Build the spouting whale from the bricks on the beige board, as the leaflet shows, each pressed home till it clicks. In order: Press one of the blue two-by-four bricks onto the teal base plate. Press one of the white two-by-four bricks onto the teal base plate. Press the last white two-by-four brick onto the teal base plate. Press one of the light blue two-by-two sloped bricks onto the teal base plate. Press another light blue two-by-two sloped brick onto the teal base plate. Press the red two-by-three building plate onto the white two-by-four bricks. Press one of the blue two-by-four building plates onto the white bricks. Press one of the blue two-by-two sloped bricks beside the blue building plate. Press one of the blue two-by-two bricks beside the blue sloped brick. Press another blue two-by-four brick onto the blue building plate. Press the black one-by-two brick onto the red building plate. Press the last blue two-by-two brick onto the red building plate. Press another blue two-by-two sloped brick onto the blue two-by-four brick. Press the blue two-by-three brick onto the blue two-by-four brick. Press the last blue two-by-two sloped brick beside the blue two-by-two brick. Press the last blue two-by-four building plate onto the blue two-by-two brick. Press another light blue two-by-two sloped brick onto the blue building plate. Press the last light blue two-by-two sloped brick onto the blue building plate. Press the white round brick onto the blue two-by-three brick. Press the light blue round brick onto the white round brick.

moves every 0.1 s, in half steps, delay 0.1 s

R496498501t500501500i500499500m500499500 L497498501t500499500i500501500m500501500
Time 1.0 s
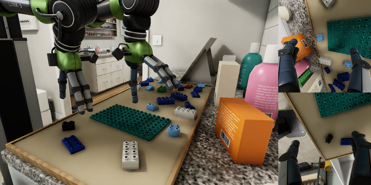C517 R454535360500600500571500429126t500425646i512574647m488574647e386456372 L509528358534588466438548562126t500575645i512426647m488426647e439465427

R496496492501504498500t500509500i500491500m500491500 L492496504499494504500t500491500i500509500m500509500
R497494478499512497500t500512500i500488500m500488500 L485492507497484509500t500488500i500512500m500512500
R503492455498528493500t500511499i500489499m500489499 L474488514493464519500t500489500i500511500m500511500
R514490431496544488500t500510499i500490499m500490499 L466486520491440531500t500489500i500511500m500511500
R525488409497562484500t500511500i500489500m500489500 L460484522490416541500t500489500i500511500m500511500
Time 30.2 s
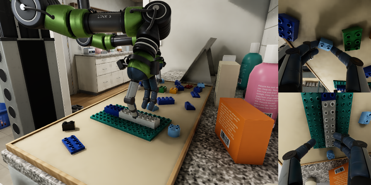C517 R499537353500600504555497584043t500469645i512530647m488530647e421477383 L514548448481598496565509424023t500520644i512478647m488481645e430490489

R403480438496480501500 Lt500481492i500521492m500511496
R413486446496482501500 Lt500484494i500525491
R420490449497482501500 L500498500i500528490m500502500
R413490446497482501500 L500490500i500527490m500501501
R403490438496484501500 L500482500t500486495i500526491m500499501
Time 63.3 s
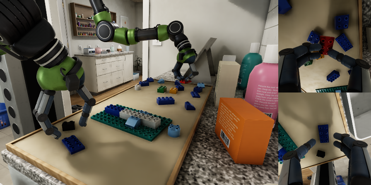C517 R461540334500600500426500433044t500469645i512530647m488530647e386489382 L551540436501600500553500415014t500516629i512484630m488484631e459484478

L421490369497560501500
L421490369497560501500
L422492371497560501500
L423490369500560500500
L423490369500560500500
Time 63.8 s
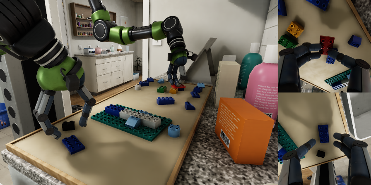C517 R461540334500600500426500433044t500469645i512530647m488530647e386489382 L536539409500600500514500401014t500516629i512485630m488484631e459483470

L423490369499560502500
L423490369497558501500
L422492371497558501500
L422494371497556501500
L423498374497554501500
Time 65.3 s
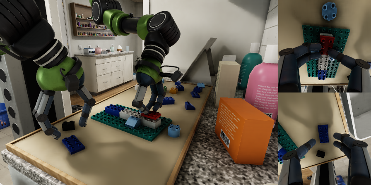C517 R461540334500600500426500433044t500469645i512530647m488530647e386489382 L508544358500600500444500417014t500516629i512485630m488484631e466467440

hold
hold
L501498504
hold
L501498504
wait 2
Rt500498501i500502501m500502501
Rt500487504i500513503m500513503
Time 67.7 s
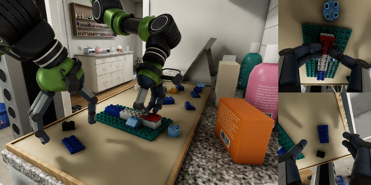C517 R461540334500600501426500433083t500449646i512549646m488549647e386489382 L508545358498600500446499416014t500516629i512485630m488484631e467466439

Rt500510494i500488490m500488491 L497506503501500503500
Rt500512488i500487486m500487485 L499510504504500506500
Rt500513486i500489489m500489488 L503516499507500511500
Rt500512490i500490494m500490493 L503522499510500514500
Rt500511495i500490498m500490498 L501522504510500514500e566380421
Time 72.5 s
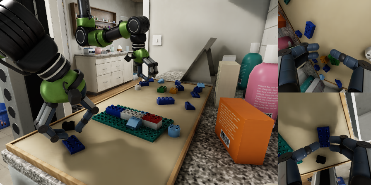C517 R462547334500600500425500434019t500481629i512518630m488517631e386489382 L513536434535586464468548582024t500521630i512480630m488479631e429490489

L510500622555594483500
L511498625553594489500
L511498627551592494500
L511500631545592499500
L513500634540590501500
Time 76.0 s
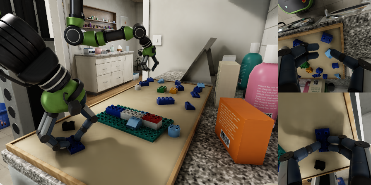C517 R461552334500600500425500434015t500483630i512515631m488515631e386489382 L518539494507598482574507567024t500521630i512480630m488479631e414489488

Rt500508495i500494497m500494496
Rt500511493i500492496m500492495
R497496501i500493496
R497490501
R498480499
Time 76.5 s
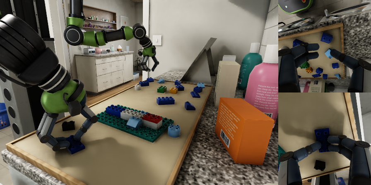C517 R461552334500600500425500434014t500484629i512515630m488515631e385489383 L518539494507598482574507567024t500521630i512480630m488479631e414489488

R500472500t500507496i500495498m500494497
R500470500
R499472502
R497480501
hold
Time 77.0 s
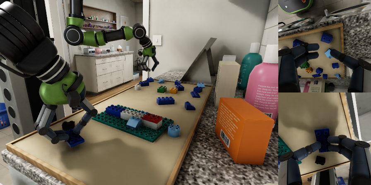C517 R461547334500600500425500434014t500484629i512515631m488515631e385489383 L518539494507598482574507567024t500521630i512480630m488479631e414489488

hold
hold
hold
R506486506
R516476514500496500500
R537466532500490500500
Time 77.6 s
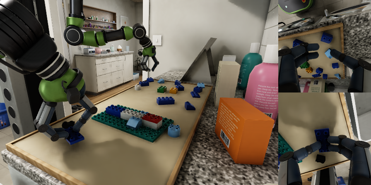C517 R462545335500600500425500434014t500484629i512515631m488515631e386489383 L518539494507598482574507567024t500521630i512480630m488479631e414489488

R557464550500484500500
R577466565500480500500
R588472575501480498500
R595478580499480497500
R596482582499480496500t500508496i500494497m500493497
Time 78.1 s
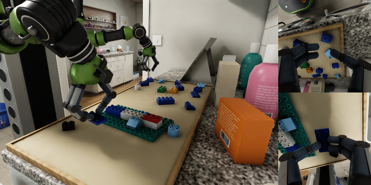C517 R476539347500600499434499425014t500484629i512515631m488515631e392488381 L518539494507598482574507567024t500521630i512480630m488479631e414489488

R598488583499480496500t500507496i500495497m500494497
R592494581501482498500t500508495i500494497m500493496
R581508571501484498500t500509495i500493497m500492496
R564520554501488498500t500510494i500492496m500491495
R539530535501492498500
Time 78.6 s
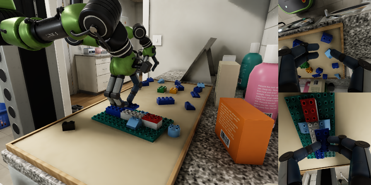C517 R494539362501600499444500417014t500484629i512515630m488515631e403485381 L518539494507598482574507567024t500521630i512480630m488479631e414489488

R519532517
R504522506t500509495i500494497m500493496
Rt500507497i500495498m500494497
hold
Rt500507496
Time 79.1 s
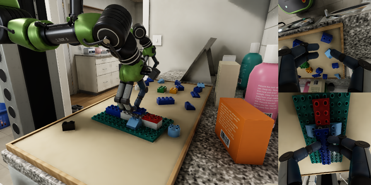C517 R497544365502600499445500416014t500484629i512515630m488515631e405484381 L518539494507598482574507567024t500521630i512480630m488479631e414489488

hold
hold
Lt500503503i500497503m500498502
Lt500514511i500486511m500487510
Lt500533517i500467517m500468517
Lt500544512i500459513m500459513
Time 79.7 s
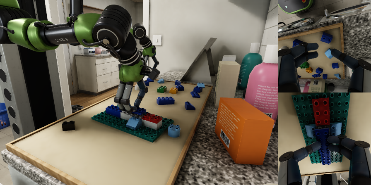C517 R497544365502600499445500416014t500484629i512515631m488515631e405485381 L518539494507598482574507567042t500530637i512471638m488472638e414489488

Lt500537504i500465505m500465505
Li500481500
Lt500510499i500488498m500488498
hold
hold
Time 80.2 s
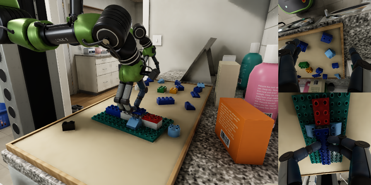C517 R497544365502600499445500416014t500484629i512515631m488515631e405485381 L518539494507598482574507567126t500575646i512428647m488429647e414489488

R503504497500506500500 Lt500490500i500509500m500509500
R506506494502510501500 L498500499t500487500i500512500m500512500
R507506492502510501500 Li500511500m500511500
R505504493 Lt500490499i500510499m500510499
Lt500489500i500511500m500511500
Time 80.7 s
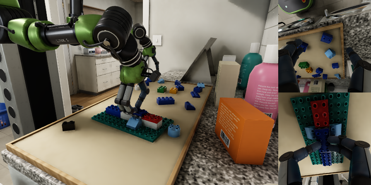C517 R498545364501600500442501419014t500484629i512515631m488515631e406484380 L518539494507598482574507567106t500563646i512439647m488440647e414489488

Lt500489500i500511500m500511500
R498502499 Lt500489500i500512500m500512500
R497504501 Lt500489500i500511500m500512500
R497508501 Lt500489500i500512500m500512500
R497514501t500508496i500494497m500493497 Lt500489500i500512500m500512500
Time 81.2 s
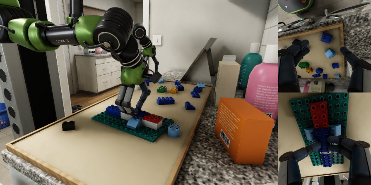C517 R498545363502600500441501419014t500484629i512515631m488515631e406484380 L518539494507598482574507567071t500546646i512457647m488457647e414489488

R497518501502500501500t500509495m500492496 Lt500488500i500512500m500511500
R497524501t500510495i500493497 Lt500495500i500505500m500505500
R497524501m500491496 Lt500495500i500505500m500504500
R497524501t500510495 L500500500t500497499
Rt500510495i500492497 Lt500492498i500506499m500506499
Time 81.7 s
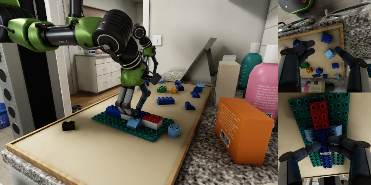C517 R498546363502600501441502419015t500484628i512516630m488516630e407484380 L517539494507598482574507567048t500534646i512469647m488469647e414489488

Lt500497499i500502499m500503499
Lt500500501i500499500m500499500
Lt500502501i500498500m500498500
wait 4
L503500497
hold
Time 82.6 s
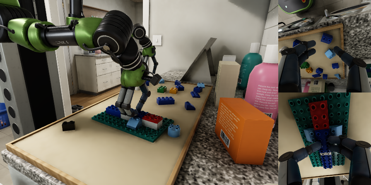C517 R498546363502600501441502419015t500484628i512516629m488516630e407484380 L517539494507598482574507567043t500531645i512470646m488470646e414489488

hold
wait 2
R497520501503500499500
R496522499505500498500
R496524499505500498500
R496524499505500498500
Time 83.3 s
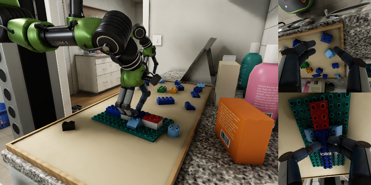C517 R498546363503600502441504419015t500484628i512516629m488516630e407484380 L518539494507598482574507567043t500531645i512470646m488470646e415489489

hold
R497524501 L501500498
hold
hold
R497512501t500505498i500496499m500495499 L505508498501498503500
R497502501500500500500t500500501i500499500m500499500 L508520496501498504500
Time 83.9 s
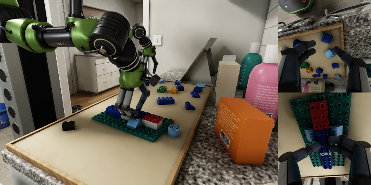C517 R498547363505600504441506419015t500484628i512515629m488516629e406484379 L517539494507598482574507567043t500531645i512470646m488470646e415489489

R499500502t500498500i500501500m500501500 L508536496
R499498502t500497500i500503500m500503500 L503546497
R499498502498500499500i500503500 L498544499
R497492501 L496536501500500500500t500496500i500504500m500503500
R496480501t500499500 L497524501t500488500i500511500m500511500
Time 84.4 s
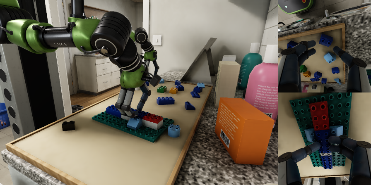C517 R499546363504600504441506419020t500481628i512518629m488518629e406484380 L519546493505598482574508567043t500531645i512470646m488470646e416489489

R492466499t500499501i500501501m500501501 L497514501i500511500m500511500
R478450497t500498501i500502501m500502501 L500506500t500497499i500502500m500502500
R455442495 Lt500491496i500507498m500506498
R426436489499502502500 Lt500483493i500514495m500512496
R399438486 Lt500479492i500518494m500515495
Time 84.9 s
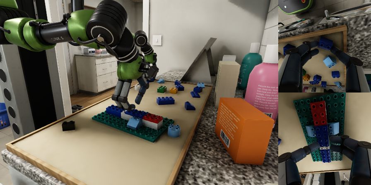C517 R495538363505600503441505419023t500479629i512520630m488520630e401486381 L519549493505598482573508567024t500520644i512477646m488481645e416489489

R381442484499504504500 Lt500482493i500519493
R372448483496504505500 Lt500483493i500524492m500507498
R371452482496504505500 Lt500485494
R371456480496504505500 L498498499t500486495m500501500
R373460481498508506500 L498490499t500488496i500522493m500499501
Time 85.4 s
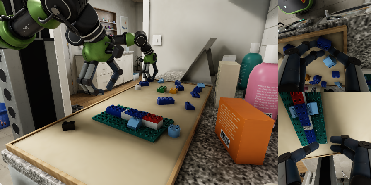C517 R471527359503600501439503421024t500479629i512520630m488520630e384490387 L519549493505598482574508567014t500516643i512475647m488495641e416489489

R377464482498510506500 L498482499t500489496i500521494m500498501
R389470484498514506500 L497472501t500490496i500519494m500497501
R405478488499514504500 L497470501t500491497i500519495m500497501
R429488492499512504500 L497476501t500492497i500520494m500497501
R453498494499508502500 Lt500492498
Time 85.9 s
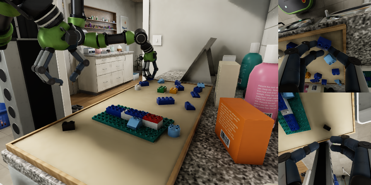C517 R449521355501600500433501426024t500479629i512520630m488520630e372490395 L518545493505598482573508567016t500516644i512475647m488492642e416489489

R473502497 Lt500492498m500498501
hold
Lt500491497i500518495
Lt500492497i500514496m500498501
hold
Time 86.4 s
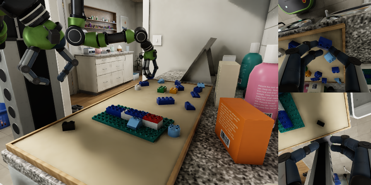C517 R445521355500600500431500427024t500479629i512520630m488520630e370490397 L519544493505598482573508567018t500518645i512476647m488490643e416489489

Lt500493498i500513496m500498501
Lt500494498i500514495
Li500515495m500498500
L497498503
hold
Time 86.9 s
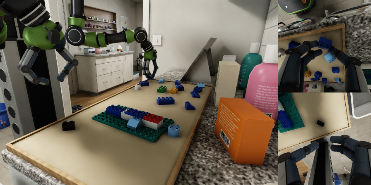C517 R445521355500600500431500427024t500479629i512520630m488520630e370490397 L519544493505598482574508567020t500519645i512477647m488487644e416489489

Lt500491497i500515495m500502500
Lt500489496i500516495m500503499
hold
Lt500489496i500517494m500502499
hold
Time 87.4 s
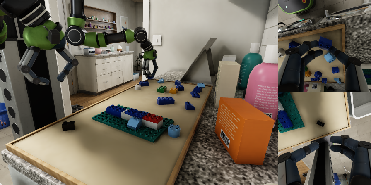C517 R445521355500600500431500427024t500479629i512520630m488520630e370490397 L518544493505598482573508567018t500519645i512477647m488490643e416489489

L496492494500498500500
L493480485500496500500
L487470459501488498500
L478464429499478496500
L469468400495460490500
L463476381486442485500
